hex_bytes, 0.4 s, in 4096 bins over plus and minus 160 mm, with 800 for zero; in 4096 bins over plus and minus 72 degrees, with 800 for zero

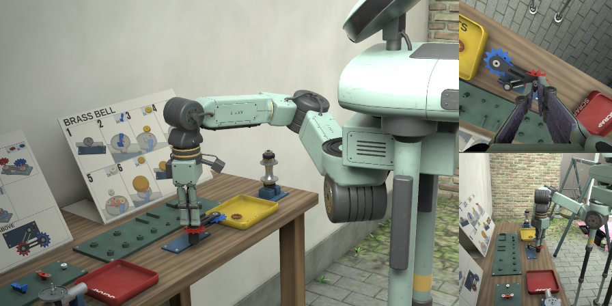R -116 593 1394, 0 100 0, -16 0 -99, 8. Camera 675, -1 30 95, 100 4 0

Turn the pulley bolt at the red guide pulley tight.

8217C48027FF802D8FFFA
